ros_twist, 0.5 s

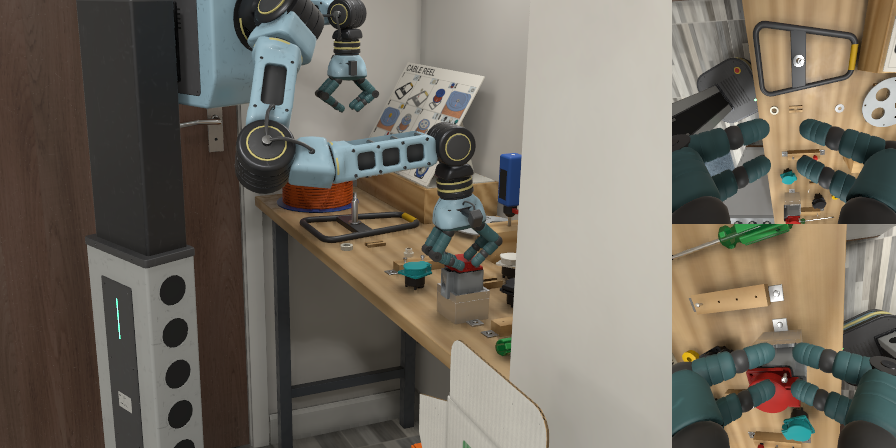R 202 -529 102, 12 -9 -99, -85 51 -15, 12, tips 19 -14 109, 19 14 109, -19 14 109, -19 -15 109. L 439 -15 290, 0 1 -100, 89 -46 0, 22, tips 19 19 109, 19 -19 109, -19 -19 109, -19 19 109. Base. Camera -914 -1341 575, 68 68 -28, 71 -71 -1

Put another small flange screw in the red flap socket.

right_twist: {linear: {x: 0.077, y: -0.099, z: 0.004}, angular: {x: 0.08, y: 0.10, z: 0.10}}
right_gripper: {position: 0.013}
right_thumb: {thumb_x: 0.000, thumb_y: 0.000, thumb_z: 0.000}
right_index: {index_x: 0.000, index_y: 0.000, index_z: 0.000}
right_middle: {middle_x: 0.000, middle_y: 0.000, middle_z: 0.000}
right_ring: {ring_x: 0.000, ring_y: 0.000, ring_z: 0.000}
left_twist: {linear: {x: 0.000, y: 0.000, z: 0.000}, angular: {x: 0.00, y: 0.00, z: 0.00}}
left_gripper: {position: 0.022}
left_thumb: {thumb_x: 0.000, thumb_y: 0.000, thumb_z: 0.000}
left_index: {index_x: 0.000, index_y: 0.000, index_z: 0.000}
left_middle: {middle_x: 0.000, middle_y: 0.000, middle_z: 0.000}
left_ring: {ring_x: 0.000, ring_y: 0.000, ring_z: 0.000}
cmd_vel: {linear: {x: 0.000, y: 0.000}, angular: {z: 0.000}}
